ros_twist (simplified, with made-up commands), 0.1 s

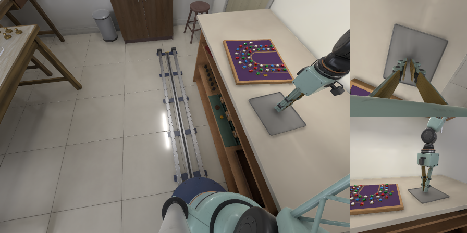R 624 -38 37, 0 0 -100, -80 60 0, 12. Base. Camera 36 242 625, 41 23 -88, 50 -87 0

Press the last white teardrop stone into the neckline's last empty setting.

twist: {linear: {x: 0.045, y: 0.026, z: 0.069}, angular: {x: 0.00, y: -0.01, z: -0.72}}
gripper: {position: 0.000}
cmd_vel: {linear: {x: 0.000, y: 0.000}, angular: {z: 0.00}}
